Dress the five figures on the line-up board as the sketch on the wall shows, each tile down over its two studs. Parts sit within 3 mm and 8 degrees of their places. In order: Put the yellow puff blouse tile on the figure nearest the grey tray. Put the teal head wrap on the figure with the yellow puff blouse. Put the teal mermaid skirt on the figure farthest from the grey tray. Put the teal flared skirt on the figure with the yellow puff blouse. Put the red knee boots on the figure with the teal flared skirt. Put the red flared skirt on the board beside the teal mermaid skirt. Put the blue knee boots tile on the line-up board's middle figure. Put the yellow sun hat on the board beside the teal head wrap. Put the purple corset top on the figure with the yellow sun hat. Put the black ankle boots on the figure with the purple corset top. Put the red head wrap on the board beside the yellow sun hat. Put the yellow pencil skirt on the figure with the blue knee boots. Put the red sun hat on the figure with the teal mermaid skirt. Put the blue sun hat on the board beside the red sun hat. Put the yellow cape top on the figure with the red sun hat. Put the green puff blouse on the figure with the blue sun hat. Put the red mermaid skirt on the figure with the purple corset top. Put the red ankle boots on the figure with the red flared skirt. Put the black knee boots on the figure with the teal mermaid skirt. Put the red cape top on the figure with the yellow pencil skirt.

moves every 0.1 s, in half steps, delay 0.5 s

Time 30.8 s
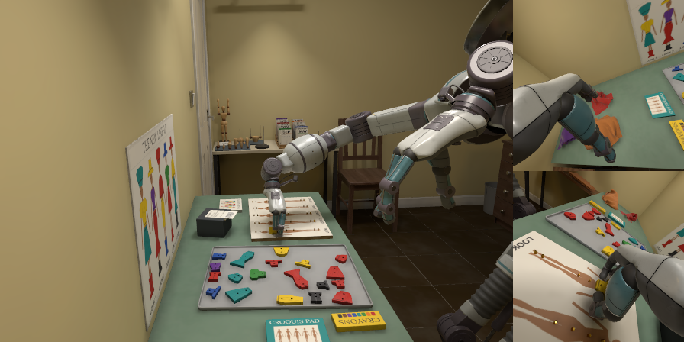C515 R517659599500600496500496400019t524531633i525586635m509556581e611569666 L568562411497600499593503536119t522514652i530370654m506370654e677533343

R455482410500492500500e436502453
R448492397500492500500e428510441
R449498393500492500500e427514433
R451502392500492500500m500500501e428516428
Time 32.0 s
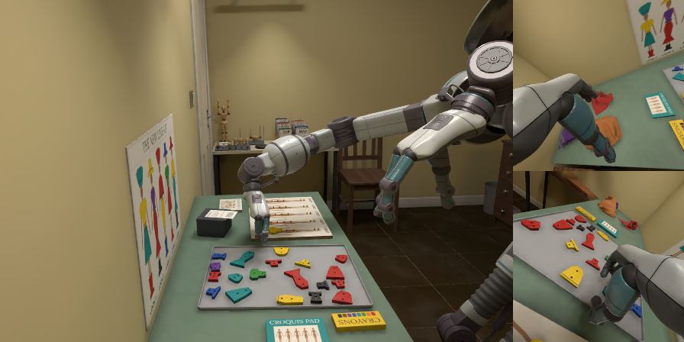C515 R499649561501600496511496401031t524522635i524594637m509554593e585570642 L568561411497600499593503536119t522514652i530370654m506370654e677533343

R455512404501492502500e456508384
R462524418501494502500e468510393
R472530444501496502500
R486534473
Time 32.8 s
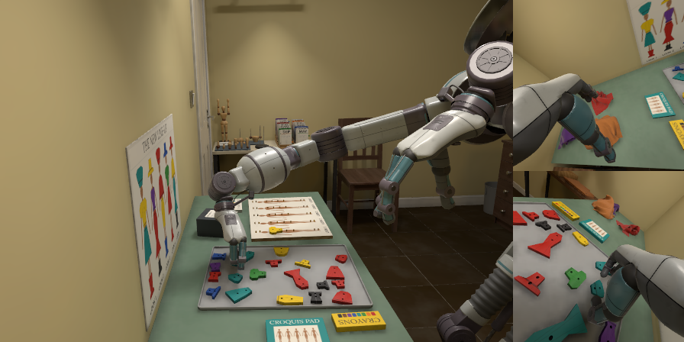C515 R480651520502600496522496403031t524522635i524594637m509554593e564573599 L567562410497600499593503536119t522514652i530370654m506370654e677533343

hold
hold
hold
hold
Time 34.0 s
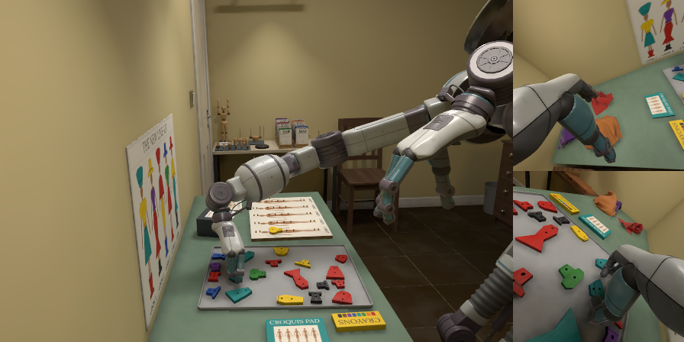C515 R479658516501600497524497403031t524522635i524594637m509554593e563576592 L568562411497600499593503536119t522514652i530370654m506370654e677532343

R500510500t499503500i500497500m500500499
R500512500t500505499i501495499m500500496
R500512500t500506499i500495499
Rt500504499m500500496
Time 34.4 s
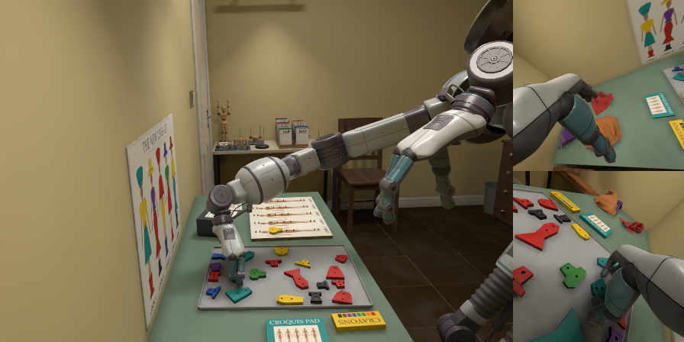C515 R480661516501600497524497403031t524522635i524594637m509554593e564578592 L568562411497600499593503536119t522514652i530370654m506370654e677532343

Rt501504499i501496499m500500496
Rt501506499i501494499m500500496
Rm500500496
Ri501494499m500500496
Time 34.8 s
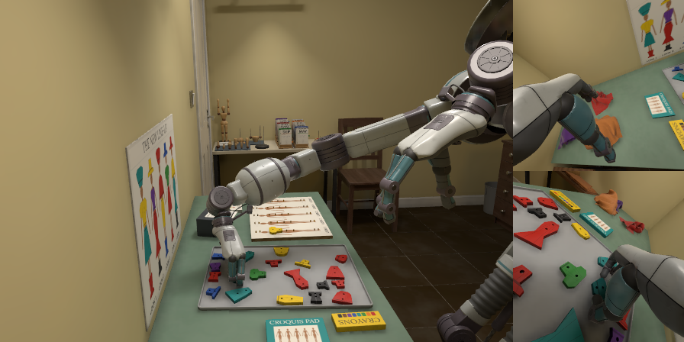C515 R480661516501600496524496403025t524526633i525590635m509555590e564579590 L568561411497600499593503536119t522514652i530370654m506370654e677532343

Rm500500496
hold
Rt500506499m500501497
hold
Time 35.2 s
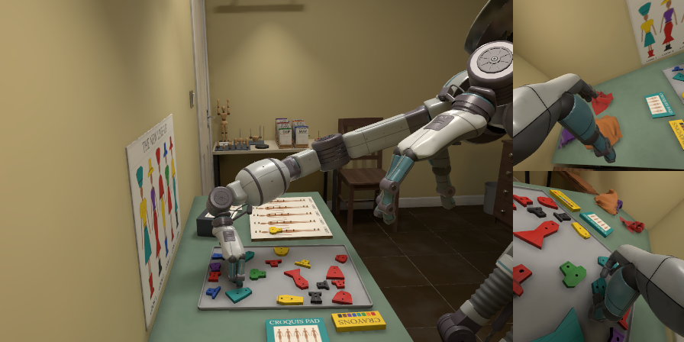C515 R480662516501600497524496403024t524528633i525590635m509555585e564579590 L568562411497600499593503536119t522514652i530370654m506370654e677532343

R501506502
R501496502
R501482504
R502462512500502500500e500478536
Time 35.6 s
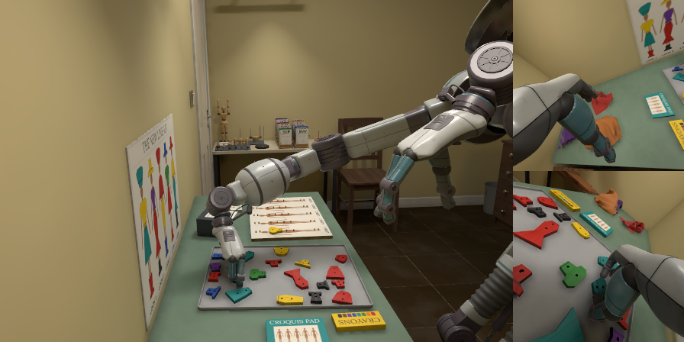C515 R480662516501600497524497403024t524528633i525589635m509555580e564579590 L568562411497600499593503536119t522514652i530370654m506370654e677532343

R506448528500508500500e504470560
R513448559500516500500e517472594
R519460589498522501500e532480620
R523476611497526499500e546488630
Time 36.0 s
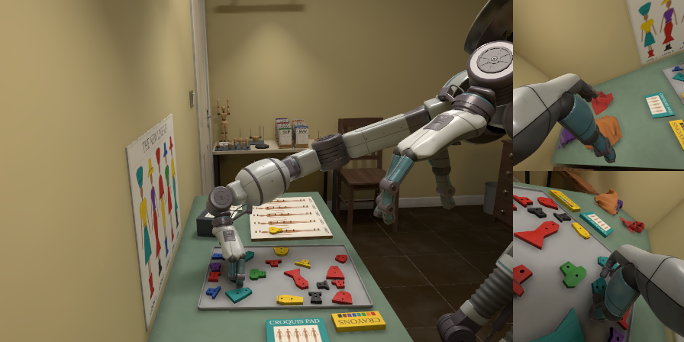C515 R480661516501600497524497403024t524528633i525589635m509556579e564579591 L568562411497600499593503536119t522514652i530370654m506370654e677532343

R523488617497530499500e553490623
R523494619499530498500e558492615
R523498619499530498500e562490607
R525502618499530498500e565492600
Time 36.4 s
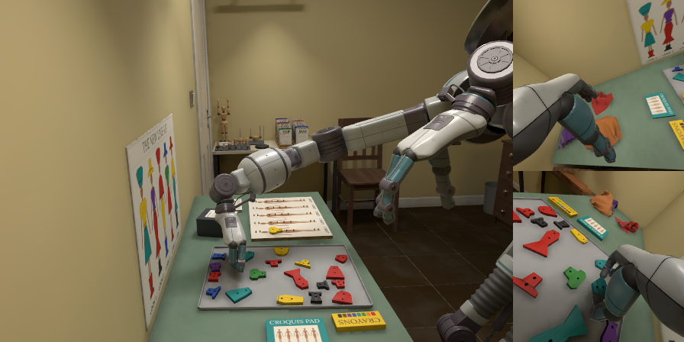C515 R481652524500600498517498401024t524528633i525589635m509556579e565574602 L568562410497600499593503536119t522514652i530370654m506370654e677532343

R523500619498530501500e567488593
R525502618500530500500e570486588
R523502617500530500500e567484580
R523502617499530498500e569486573
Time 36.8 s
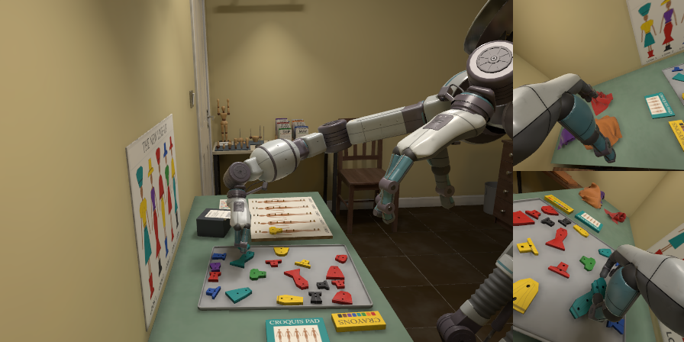C515 R485649547500600497497497400024t524528633i525589635m509556579e575571627 L568562411497600499593503536119t522514652i530370654m506370654e677532343

R522500615500530500500e569484567
R520506603500526500500e560488555
R518514585500520500500e551494541
R511522555500514500500e530502523
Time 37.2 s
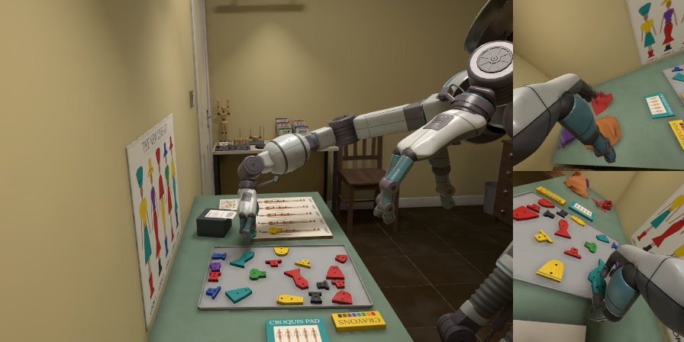C515 R490649571499600497476496403024t524528633i525589635m509556579e588568646 L568562411497600499593503536119t522514652i530370654m506370654e677532343

R504524528e516504509
R502524506
R501512502
R500502500
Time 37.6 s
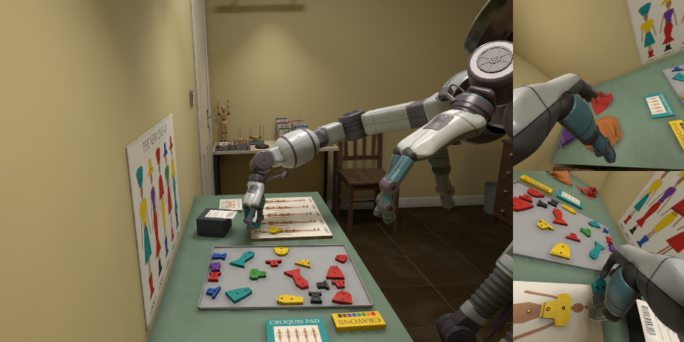C515 R494650592498600496458496410024t524528633i525589635m509556579e601565660 L568562411497600499593503536119t522514652i530370654m506370654e677532343

R500500500
hold
hold
R500500500500502500500
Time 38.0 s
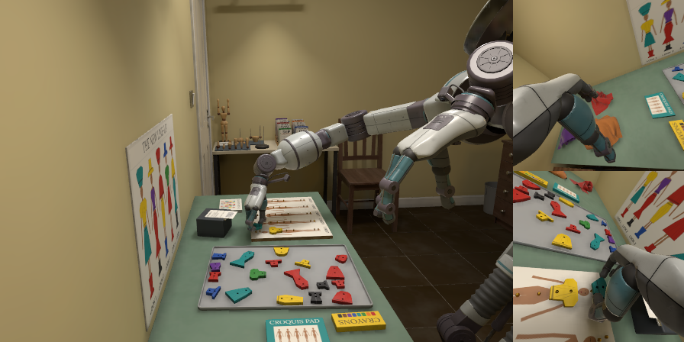C515 R495654598498600497454496411024t524528633i525589635m509556579e605567663 L567562410497600499593503536119t522514652i530370654m506370654e677533343

hold
R500500500
hold
R500502500500498500500t502506499
R502506499
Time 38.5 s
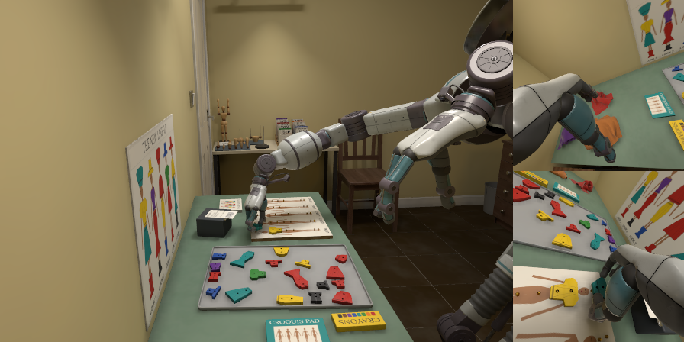C515 R495654598498600497454496411024t524528633i525589635m509556579e605567662 L568562411497600499593503536119t522514652i530370654m506370654e677533343

R502510499
R501510497
R500510500
R500510500
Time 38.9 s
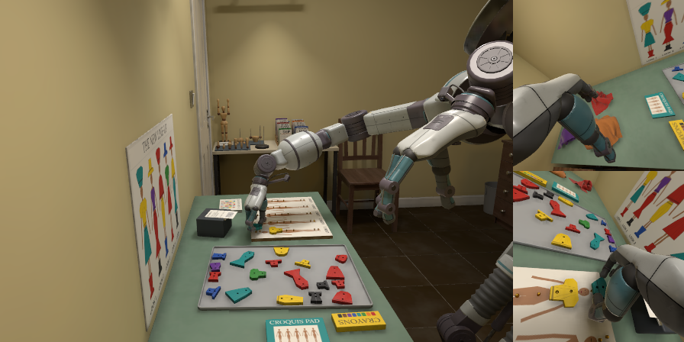C515 R495654598498600497453496412024t524528633i525589635m509556579e605567663 L568562411497600499593503536119t522514652i530370654m506370654e677533343

R500512500
R501514497
R502512499
hold
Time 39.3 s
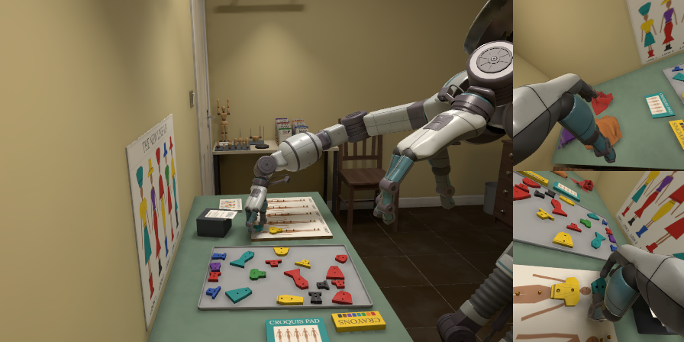C515 R496656598498600497454496411024t525528633i525589635m509556579e605567662 L568562411497600499593503536119t522514652i530370654m506370654e677533343

hold
hold
Rt500503499i500497499
Rt500499500i500499500
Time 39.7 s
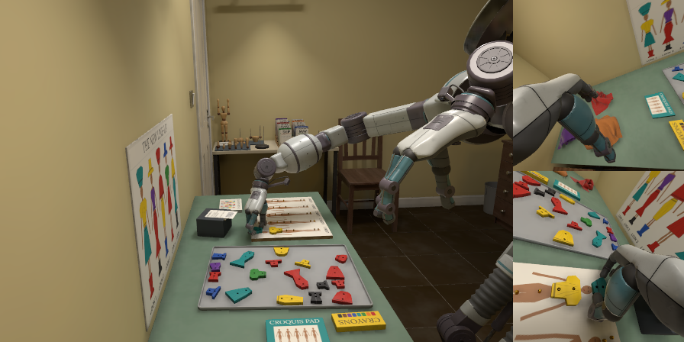C515 R496658598498600497454496411024t525528633i525590635m509556579e605569662 L568562411497600499593503536119t522514652i530370654m506370654e677533343

Ri500501500
hold
Rt500499500i500501500
Rt500498500i500501500
Rt500496502i499503503
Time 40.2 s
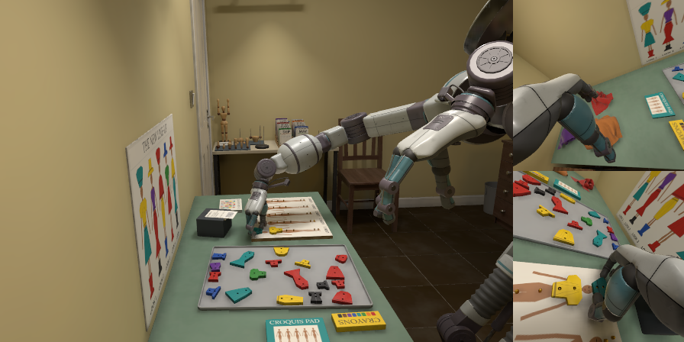C515 R496659598498600497454496411024t524528633i525590635m509556579e605569662 L568562411497600499593503536119t522514652i530370654m506370654e677533343

Rt500496502i499504503
Rt500496502i499504503
Ri499504503
R497498499t501498501
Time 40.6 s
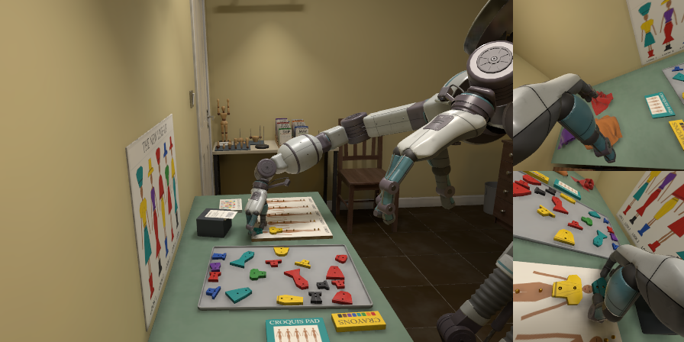C515 R496659598498600497454496411026t524527633i525592635m509556579e605569662 L568562411497600499593503536119t522514652i530370654m506370654e677533343

R497488499i500504502
R495472491500502500500t500504498i501498497m499499514
R488458479500508500500t499508498i501492496
R478458455500520500500t499510498i501489497e481472494
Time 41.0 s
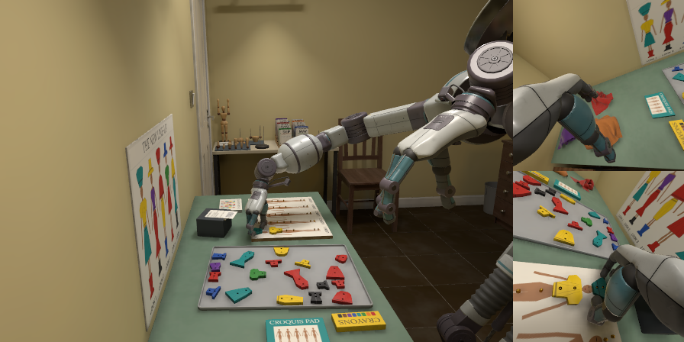C515 R496658598498600496454496411031t524523635i524593637m509556579e605569662 L568561411497600499593503536119t522514652i530370654m506370654e677533343

R461470427502532499500t499500500i499500501m500500502e464470481
R450482403502540499500t500495499i500499499m500500501e450474467
R445496394500544500500t500498499i500497499e442482457
R443498393501546502500t500504500i501495499e441494449
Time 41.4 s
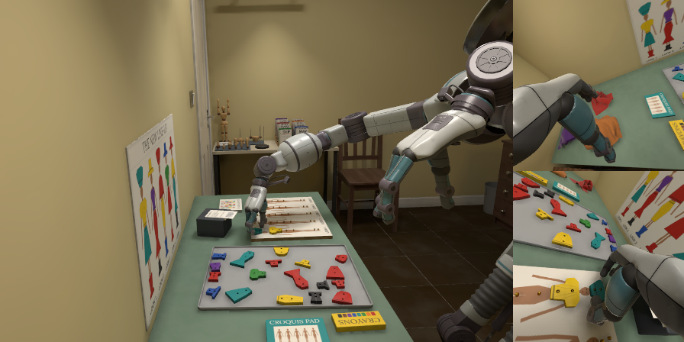C515 R495653596498600496452496412027t525525634i525591636m508554590e605567662 L567562411497600499593503536119t522514652i530370654m506370654e677533343

R445502392501546502500t500504500e442516440
R444500391501546502500t500504500
R442500391501548502500t500503500
R441500389501548504500t500500499i500498500m500500499
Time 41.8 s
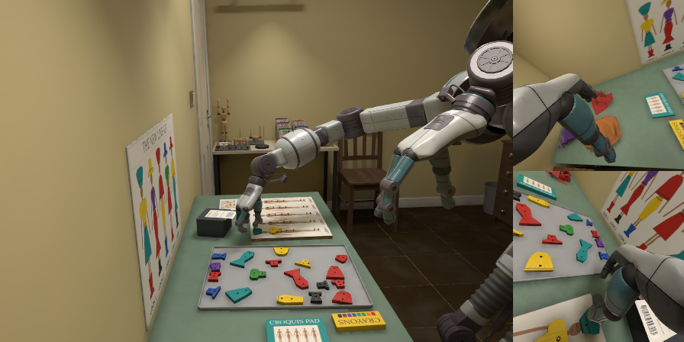C515 R488649582499600497434497425025t524526633i525588636m508554593e599563659 L568562411497600499593503536119t522514652i530370654m506370654e677533343

R441504389503548503500t500502499i500496499m500500497
R446510396503546503500t500501500i500501500m501500500e441530394
R453522411503540501500i500502500m500500501e450528397
R466532436501530502500e466528417
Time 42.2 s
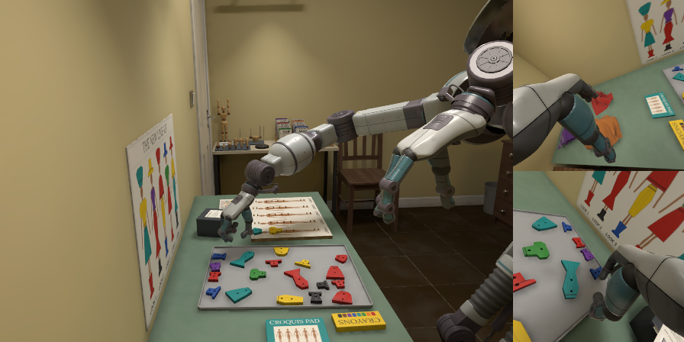C515 R475649558498600498412497452017t524531633i526584635m508554593e584565643 L568561411497600499593503536119t522514652i530370654m506370654e677533343

R481538464501516502500
R492532490
R497520499501502502500
R501510502
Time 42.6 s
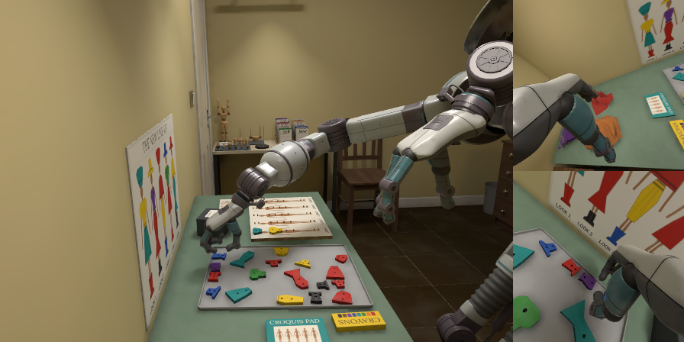C515 R465650539497600499402497478015t524533633i526583635m509554592e575570628 L568562411497600499593503536119t522514652i530370654m506370654e677533343

hold
hold
hold
hold
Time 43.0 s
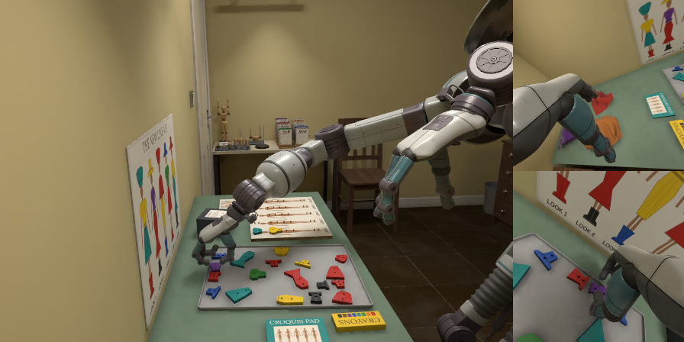C515 R462657533497600499401497488016t524533633i526584635m508554593e570575615 L568562411497600499593503536119t522514652i530370654m506370654e677533343

R502502499
R504506494
hold
R501506497
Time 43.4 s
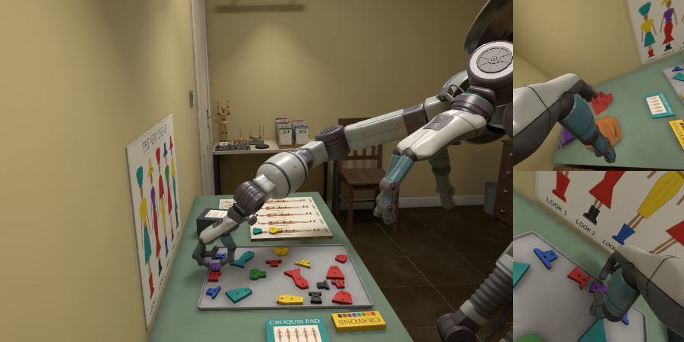C515 R462657532497600499401497489016t524533633i526584635m508554593e570575615 L568562410497600499593503536119t522514652i530370654m506370654e677533343

R498506501
R500508500
R500506500
R502504499t500502500i500498500
R506502500t500501500i500499500
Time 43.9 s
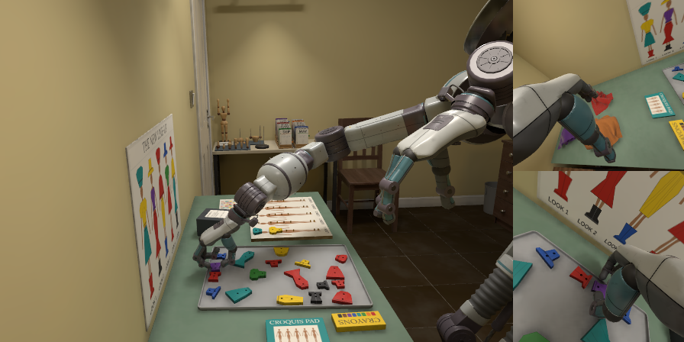C515 R462658532497600499401497489016t524533633i526584635m508554593e570576615 L568562411497600499593503536119t522514652i530370654m506370654e677533343

R511500500t500503499i500497499m500500499
R516502503t501505498i501496498m500499496
R514502503t501506498i501495498
R510504503t500500501i500500501m500500502
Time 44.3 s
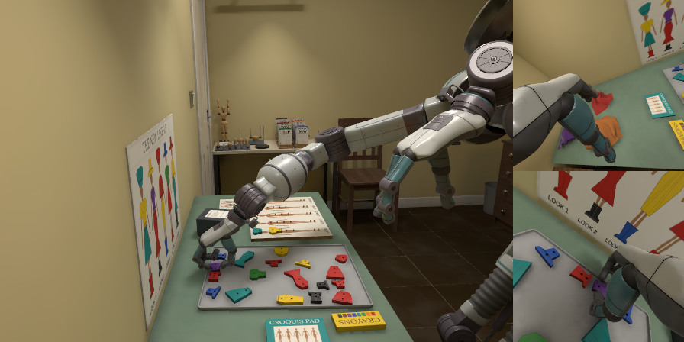C515 R462659532497600499401497489016t524533633i526584635m508554593e570577615 L568562411497600499593503536119t522514652i530370654m506370654e677533343

R503506501i500501501m500501503
Rt500501500i500498500m500501499
Rt500500501i500500502m500500501
Rt500503500i500498502
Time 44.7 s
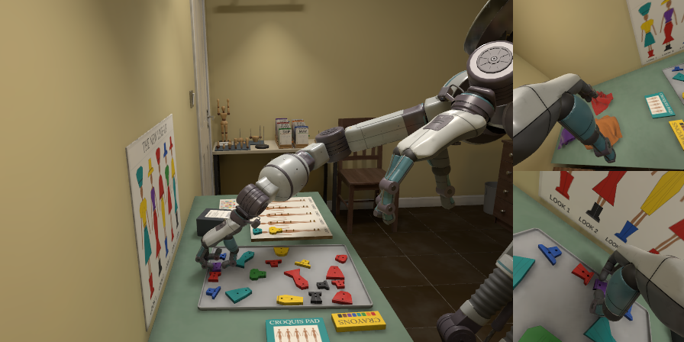C515 R465660532497600499401497489008t525538631i527579633m508554589e572577617 L568562411497600499593503536119t522514652i530370654m506370654e677533343

R502506499t500504501i500498502m500500502
Ri500497501
Rt500499500i500501501
Rt500501499i500499500m500500499
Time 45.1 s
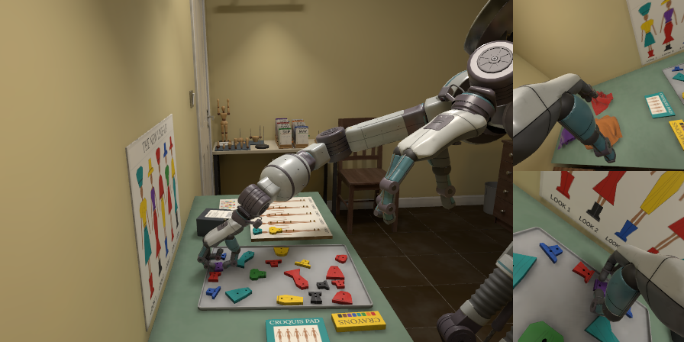C515 R465660532496600499401496489008t525538632i527578633m508554591e572577617 L568562411497600499593503536119t522514652i530370654m506370654e677532343

Rt500503498i500496499m500500496
Rt500505497i500495498
R502508499502500499500i501495499m500500496
Rt501506498i501495499m500500496
Rm500500496
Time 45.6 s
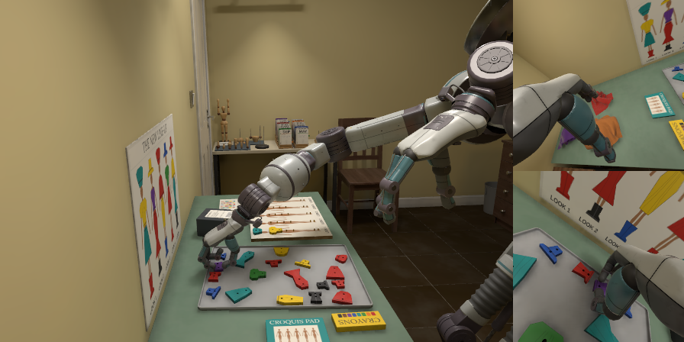C515 R465659532496600499401496489006t524539634i527578634m508554593e572577617 L568562411497600499593503536119t522514652i530370654m506370654e677532343

Rm500500496
Rm501500496
hold
R500502500m500500496
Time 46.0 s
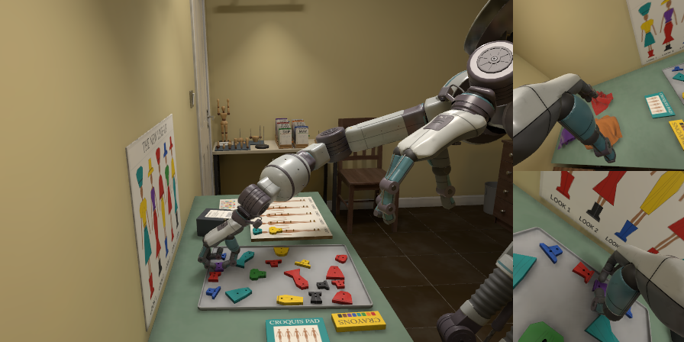C515 R465659532496600500401496489005t524539633i527577634m508554588e572577617 L568562411497600499593503536119t522514652i530370654m506370654e677533343

R502490499
R504476505500498500500e498480513
R507458514500494500500m500502499
R519454536500484500500t500503499i500497499
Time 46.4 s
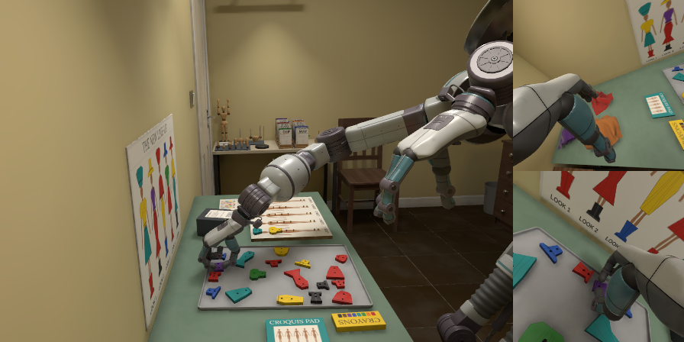C515 R465659532496600500401496489005t524540633i527577634m509554582e572577617 L568562411497600499593503536119t522514652i530370654m506370654e677533343

R535460562499470498500m500501501
R549476584499460498500m500499502
R554486598497454499500t501504498i501496498e556462603
R557496601497452499500m500500499e560462597
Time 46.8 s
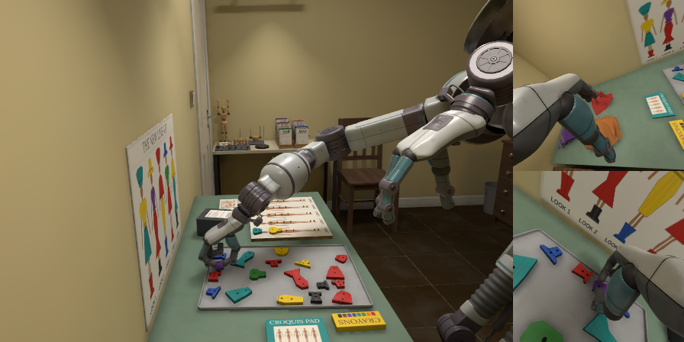C515 R466657533496600500401496488005t524540633i527577635m509554579e572576618 L567562410497600499593503536119t522514652i530370654m506370654e677533343

R558498602497452499500t501504498i501497499e561464588
R559500600499452496500i500497500
R557500601499452496500t499500502i499500502m500499514
R557500601499452498500t499501502i500498502
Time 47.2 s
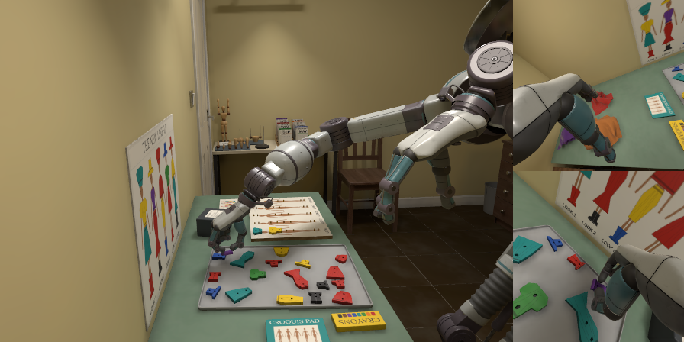C515 R473649545496600500406496468003t524541633i527575634m509555580e577570632 L568562411497600499593503536119t522514652i530370654m506370654e677533343

R557502601497452499500t499502502i500497502
R551500588497458499500t500504501i500496501
R532502552499474496500t500504500i500495500
Rt500504500
